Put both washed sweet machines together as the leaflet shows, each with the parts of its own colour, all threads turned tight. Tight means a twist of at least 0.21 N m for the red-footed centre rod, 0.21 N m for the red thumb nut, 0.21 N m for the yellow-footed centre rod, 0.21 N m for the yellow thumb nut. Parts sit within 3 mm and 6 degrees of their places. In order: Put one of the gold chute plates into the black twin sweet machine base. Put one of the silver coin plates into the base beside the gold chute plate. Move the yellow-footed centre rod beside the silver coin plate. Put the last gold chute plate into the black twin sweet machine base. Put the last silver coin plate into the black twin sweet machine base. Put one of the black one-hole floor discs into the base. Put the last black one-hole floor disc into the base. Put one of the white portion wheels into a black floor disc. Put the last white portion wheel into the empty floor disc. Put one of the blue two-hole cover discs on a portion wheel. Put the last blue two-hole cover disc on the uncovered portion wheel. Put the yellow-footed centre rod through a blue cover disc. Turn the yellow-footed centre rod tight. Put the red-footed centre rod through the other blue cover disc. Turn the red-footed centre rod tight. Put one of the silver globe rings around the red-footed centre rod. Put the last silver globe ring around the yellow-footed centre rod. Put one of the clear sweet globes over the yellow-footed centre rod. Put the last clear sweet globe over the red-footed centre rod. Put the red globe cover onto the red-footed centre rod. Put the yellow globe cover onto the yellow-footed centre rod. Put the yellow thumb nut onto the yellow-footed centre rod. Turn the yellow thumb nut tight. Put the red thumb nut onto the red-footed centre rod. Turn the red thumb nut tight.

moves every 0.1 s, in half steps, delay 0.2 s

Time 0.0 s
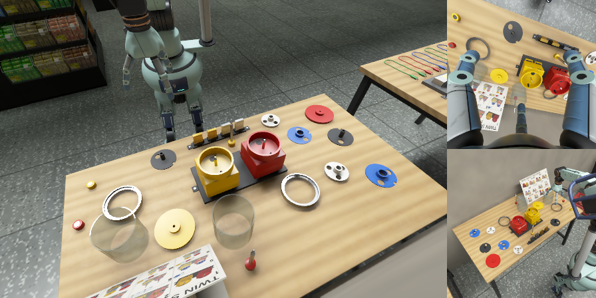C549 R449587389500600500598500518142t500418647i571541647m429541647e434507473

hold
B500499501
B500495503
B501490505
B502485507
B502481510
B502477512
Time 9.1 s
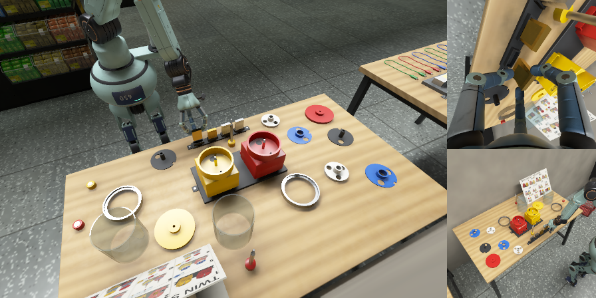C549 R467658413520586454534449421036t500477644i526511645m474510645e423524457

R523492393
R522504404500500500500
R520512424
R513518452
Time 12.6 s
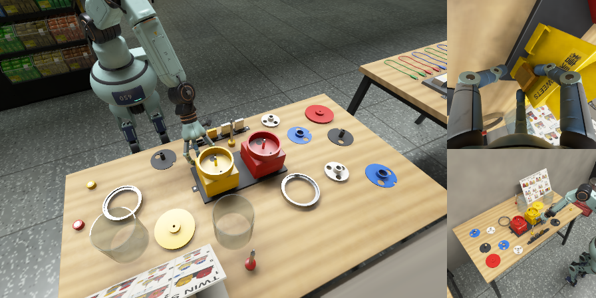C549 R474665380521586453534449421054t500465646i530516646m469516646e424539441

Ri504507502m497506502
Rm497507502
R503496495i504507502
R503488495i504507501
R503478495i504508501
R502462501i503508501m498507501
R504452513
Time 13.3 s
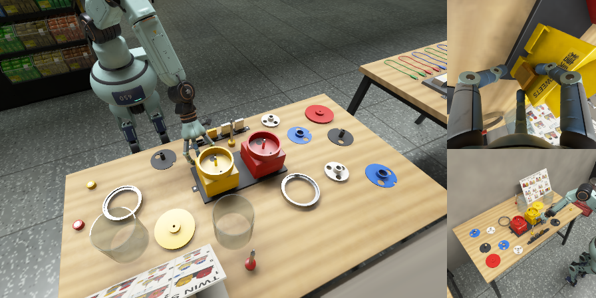C549 R474664380521586453534449421056t500465646i532517647m468517647e424539442

R506452544m500506500
R510456578t500499500i500502500m500501499
R514464598i498496499m501496499
R521472608501502502500i497495499m501495499
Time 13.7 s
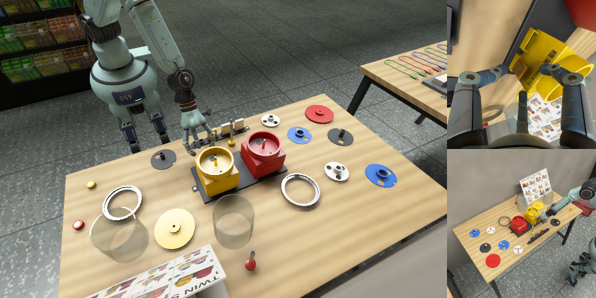C549 R475654387521586453534449421062t500465646i534524648m467523648e422531446

R533478609i498495499
R544486602m501498500
R559496595
R569506582
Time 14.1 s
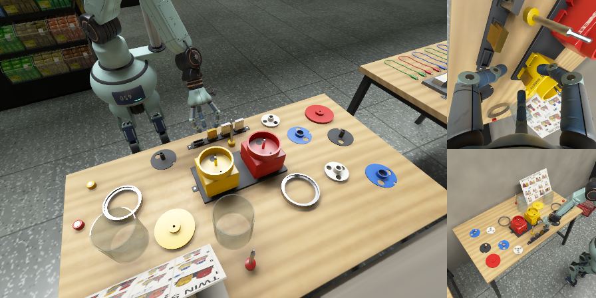C549 R481648410520586453534449421058t500464646i532519647m468519647e424523459

R565522560
R548536538
R528534519500500500500
R512526507
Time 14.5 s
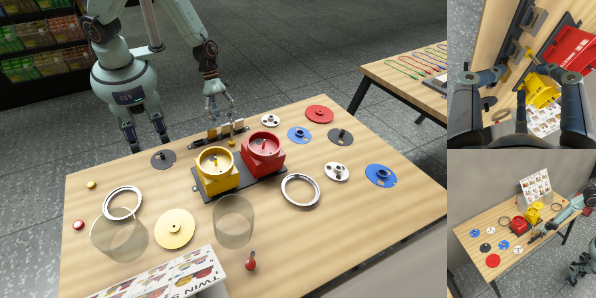C549 R494651426520586453534449421057t500464646i532518647m468518647e432525468

R502514501
hold
hold
hold
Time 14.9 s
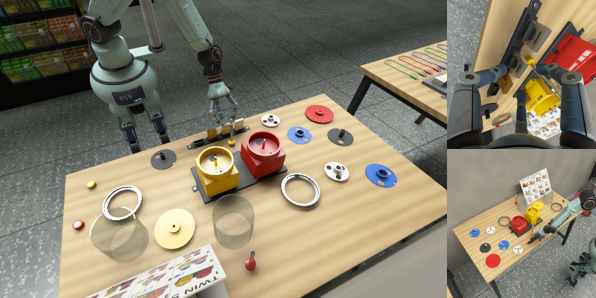C549 R497656428520586453534449421057t500464646i532518647m468518647e437530469

hold
R501508502
R501516502502500499500
R501528504
R499536502
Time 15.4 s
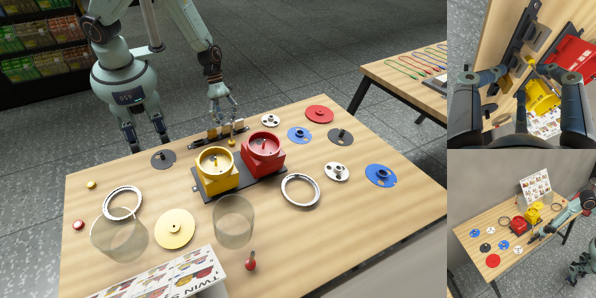C549 R497656428520586453534449421057t500464646i532518647m468518647e437531469

R499532502
R500520500
R500510500
hold
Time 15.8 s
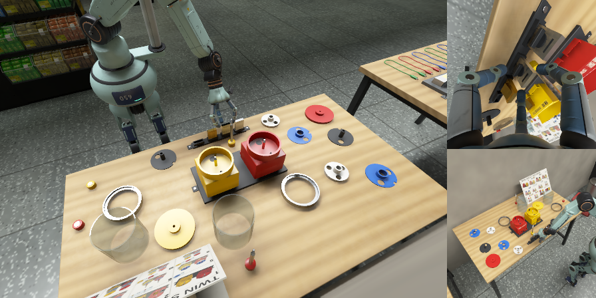C549 R497663429520586453534449421057t500464646i532518647m468518647e440535468

hold
Rt500505500i496498500m505498500
hold
Ri496498500m505497500
Rt500504500i496498500m505497500
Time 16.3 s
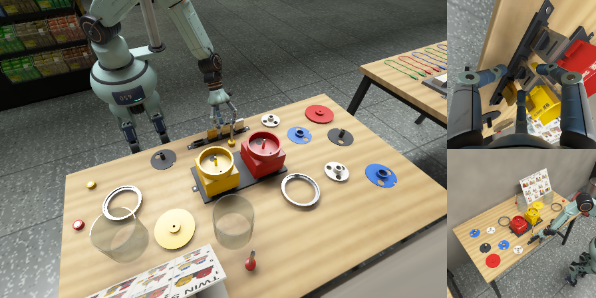C549 R497664429520586453534449421055t500465646i531518647m469518647e440536468

Rt500504500i496498500
Rt500502500i496498499m504498499
Rt500504498i493496497m507496497
Rt500506497i489494495m511494495
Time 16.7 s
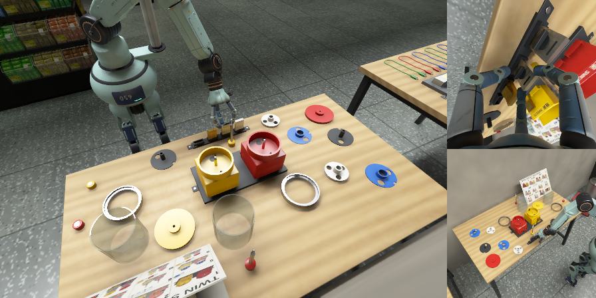C549 R497664429520586453534449421045t500471646i527516647m474515647e440536468

Ri490495496
Rt500503499
hold
hold
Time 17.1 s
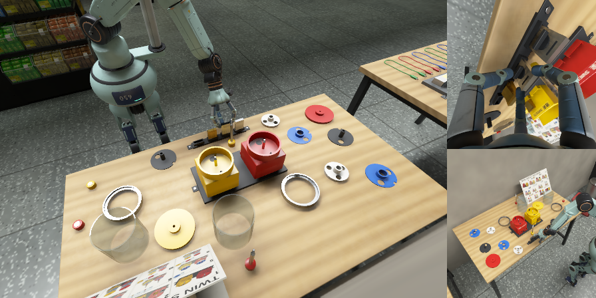C549 R497664429520586453534449421038t500476644i526512645m475512646e440536468

R500490500
R500476500
R500458500m510498497
R495442497
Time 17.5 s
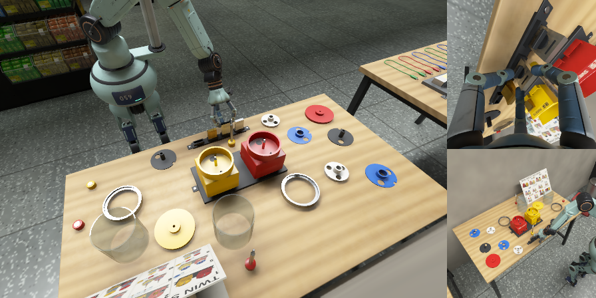C549 R497663429520586453534449421036t500477644i526511645m475511645e440535468

R486424487
R473414472
R458428450502498499500
R448452428
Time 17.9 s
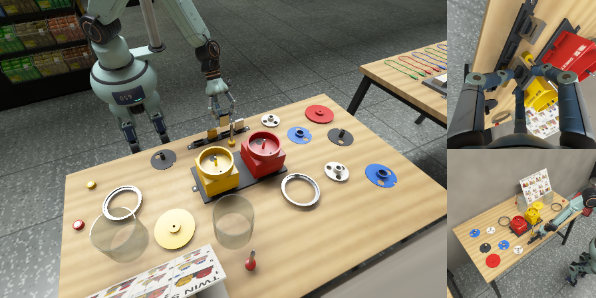C549 R495649427520586453534449421036t500477644i527511645m475510645e433526469

R453488409
R471516400
R493536398
R512544403
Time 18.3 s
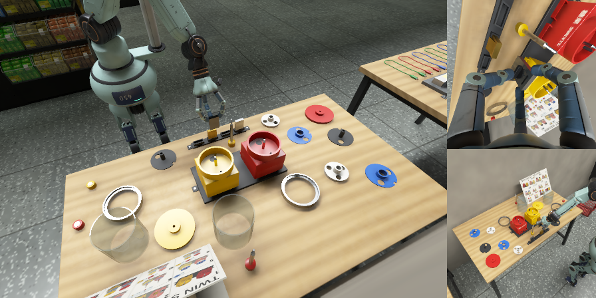C549 R485641410521587455535450421036t500477644i527511645m475510645e422519464

R520548419
R524548439
R519538465
R511526487
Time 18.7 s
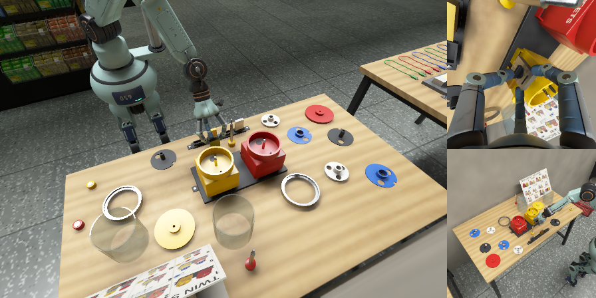C549 R487651391520587455535450420036t500477644i527511645m475510645e426530452

R504512499
R502504499
R502500499
hold
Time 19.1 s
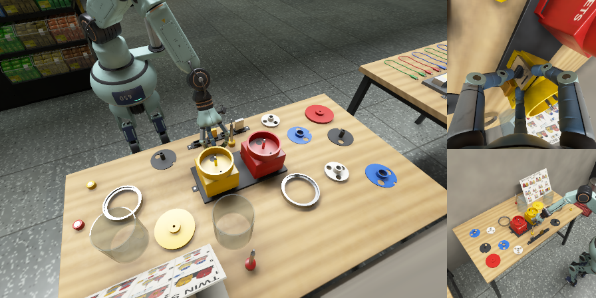C549 R489656387520587454534450421036t500477644i527511645m475510645e429537448

hold
hold
hold
R498504494
R499506488498500501500
